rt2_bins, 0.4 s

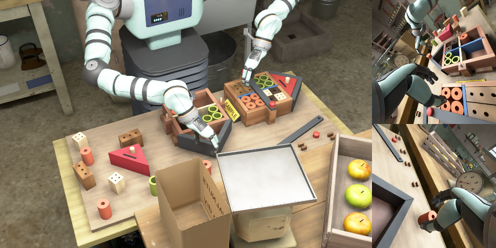R 633 -88 119, 0 1 -100, 87 50 0, 46, tips 12 10 105, 20 68 105, 6 68 105. L 456 161 179, 0 -1 -100, -63 78 0, 39, tips 13 -13 105, 20 -65 105, 5 -65 105. Base. Camera 1480 -458 1107, -68 25 -69, 38 93 -4

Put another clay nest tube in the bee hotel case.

0 154 116 116 128 128 128 109 128 128 128 128 128 128 128 128 128 128 128 128 128 128 128 131 128 128 128 128 128 128 128 128 128 128 128 128
